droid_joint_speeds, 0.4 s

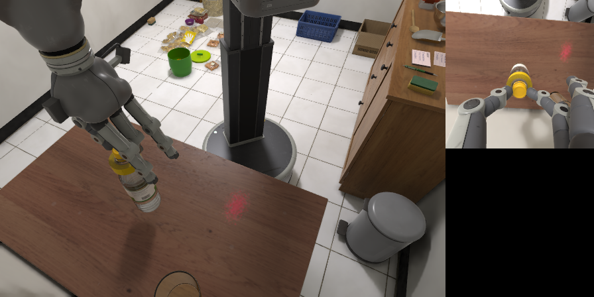R joints 45 63 1 34 -31 99 -121, 600 -535 1179, 1 0 -100, 69 72 0, 26, tips 0 -26 176, 30 99 175, 0 23 178, -30 95 176. Torso joints 940. Camera 962 -428 1552, -61 16 -78, 30 95 -4

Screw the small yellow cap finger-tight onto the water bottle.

[-0.08, 0.00, -0.27, 0.00, 0.24, 0.01, 1.82, 0.93, 0.000, 0.000, 0.000, 0.000, 0.000, 0.000, 0.000, 0.000, 0.000, 0.000, 0.000, 0.000, 0.000]
